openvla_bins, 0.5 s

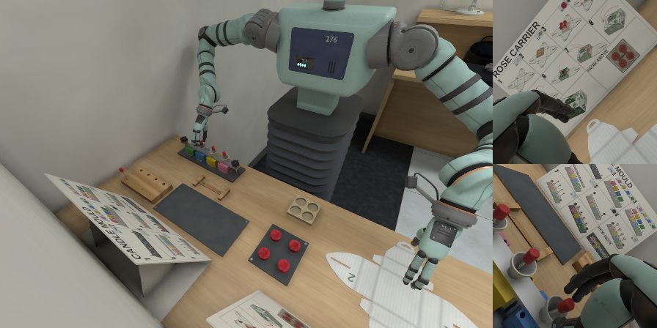R -193 -95 958, -5 79 62, -43 54 -72, 28, tips 13 19 104, 21 59 105, 6 60 105. L 355 207 476, 3 74 68, 56 -58 60, 81, tips 13 10 103, 18 -89 104, 3 -89 105. Base. Camera 1467, -3 -74 -67

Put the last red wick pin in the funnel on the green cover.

108 109 99 129 133 131 88 128 128 128 128 128 128 128 128 128 128 128 128 128 128 128 255 128 128 128 128 128 128 128 128 128 128 128 128
